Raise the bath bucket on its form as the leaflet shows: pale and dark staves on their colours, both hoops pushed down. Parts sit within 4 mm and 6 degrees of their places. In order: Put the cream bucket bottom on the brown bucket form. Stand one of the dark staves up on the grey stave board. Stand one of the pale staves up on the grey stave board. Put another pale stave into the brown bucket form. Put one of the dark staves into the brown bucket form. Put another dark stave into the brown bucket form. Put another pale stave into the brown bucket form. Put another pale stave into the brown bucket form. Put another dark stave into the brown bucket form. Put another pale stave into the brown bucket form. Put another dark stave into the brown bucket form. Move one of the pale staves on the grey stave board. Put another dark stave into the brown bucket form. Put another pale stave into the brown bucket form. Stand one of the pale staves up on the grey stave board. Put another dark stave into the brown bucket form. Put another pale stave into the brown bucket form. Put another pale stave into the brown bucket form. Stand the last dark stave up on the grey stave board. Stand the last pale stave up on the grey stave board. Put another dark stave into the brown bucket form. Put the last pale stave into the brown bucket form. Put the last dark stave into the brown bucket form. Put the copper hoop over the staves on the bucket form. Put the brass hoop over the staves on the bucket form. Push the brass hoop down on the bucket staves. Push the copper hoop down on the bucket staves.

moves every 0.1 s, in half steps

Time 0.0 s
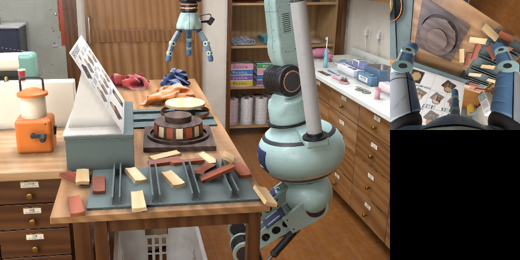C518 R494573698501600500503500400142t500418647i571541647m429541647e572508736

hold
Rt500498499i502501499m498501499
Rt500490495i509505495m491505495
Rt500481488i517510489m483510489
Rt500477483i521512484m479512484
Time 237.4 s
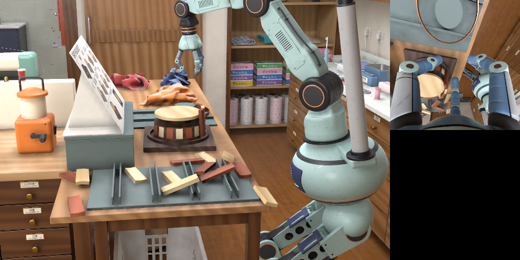C518 R498601771512599502598488487056t500464646i532518647m469518646e557527715

R494526456508436476500
R493532454507432474500
R494530456505430473500
R492528459505430473500
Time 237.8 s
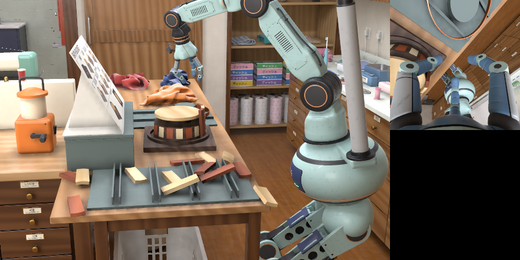C518 R497606762526595517589470534057t500464646i532518647m469518646e554528708

R492526459504432471500
R492522457504432471500
R488518458504432471500
R486516458504430471500
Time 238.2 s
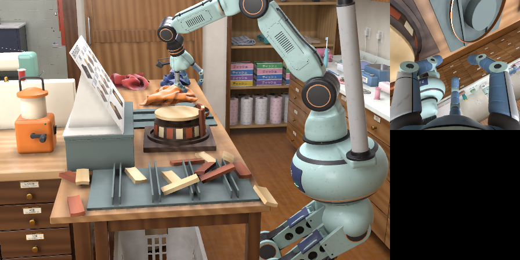C518 R495611754532588535552452571057t500464646i532518647m469518646e551528701

R484514458504432469500
R483512456506432466500
R481510457506434468500
R479508455506434468500
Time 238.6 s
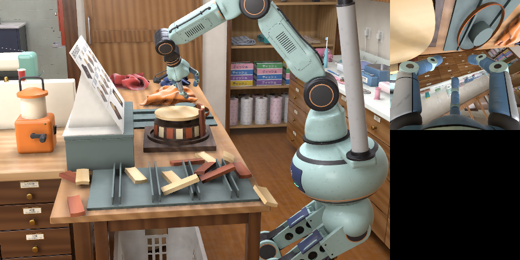C518 R491614745529578555498443582057t500464646i532518647m469518646e550527694

R479506453506434466500
R476504452507436464500
R476504450510436466500
R475504446510436466500
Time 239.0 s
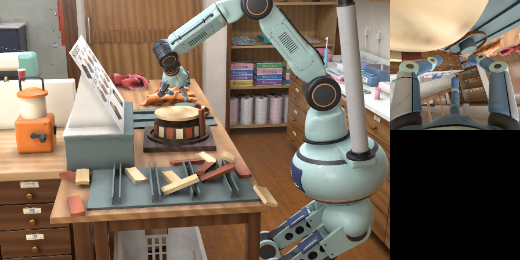C518 R486614735518569571446447565057t500464646i532518647m469518646e550527688

R474502442509436464500
R474502438513436463500
R474502438515436464500
R474502432515436464500
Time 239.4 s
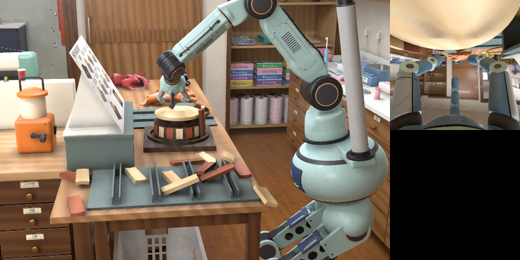C518 R479615722498559581411463525057t500464646i532518647m469518646e551527681

R476502427517436464500
R477502425519438464500
R478502421522438465500
R482502416524438467500
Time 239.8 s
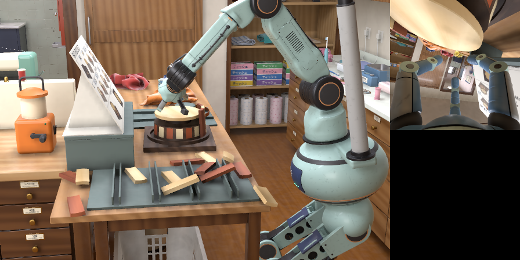C518 R473615704471550581405493470057t500464646i532518647m469518646e554526673

R485502413526438466500
R488502407528438466500
R489502404528438468500
R493502402531438472500
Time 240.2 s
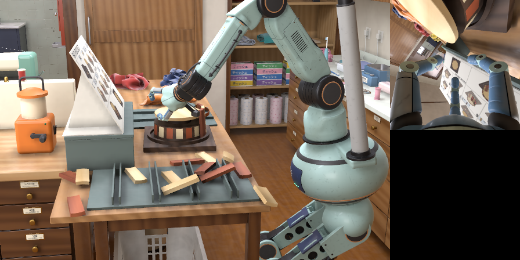C518 R470615686449545574426521436057t500464646i532518647m469518646e556525669

R499502400533438473500
R506502397536438475500
R512504394536440477500
R517504391539440478500
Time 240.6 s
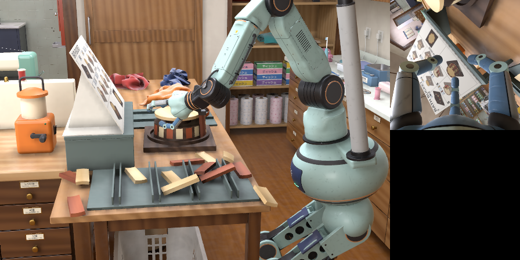C518 R470615663427540556467552421057t500464646i532518647m469518646e559524664

R523506389541438480500
R531506390541438482500
R539506388540438486500
R546506389541438490500
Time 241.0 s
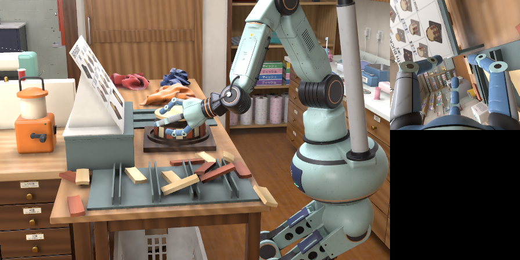C518 R476616638412537530510576436057t500464646i532518647m469518646e564523659

R550508392543438492500
R557508397542440494500
R563508404540442496500
R569508407541444500500
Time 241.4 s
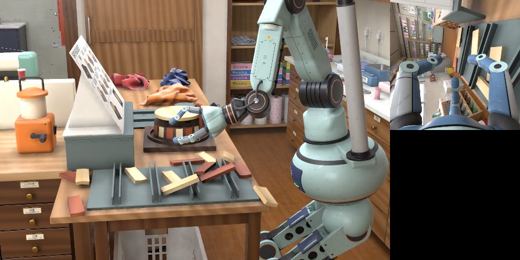C518 R488618614407537501535590474057t500464646i532518647m469518646e568522656

R568512411537446503500
R552534431527456503500
R534556455519470502500
R516558477509486502500
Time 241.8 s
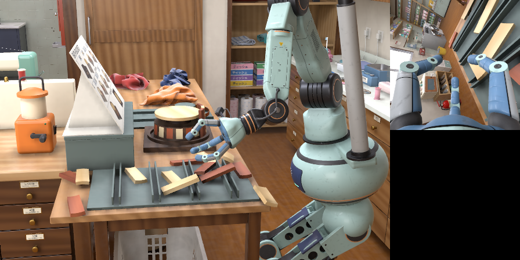C518 R500625598409537479537593507057t500464646i532518647m469518646e569524650

R505550493502494502500
R500530502
R500514502
hold
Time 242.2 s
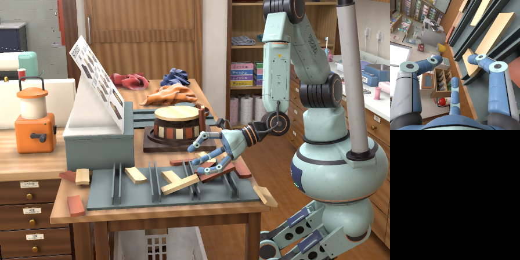C518 R501632598410537477536593509057t500464646i532518647m469518646e565529645

hold
hold
R499508504500500498500
R499518506
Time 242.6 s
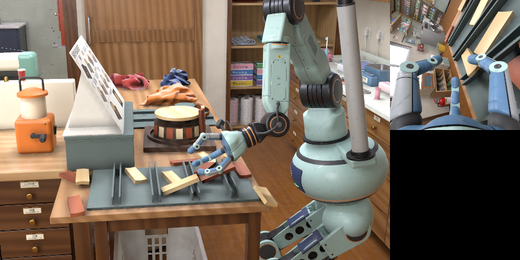C518 R501633598410537477536593509057t500464646i532518647m469518646e565529644

R497528507501502496500
R497528507
R499522504
R500514502
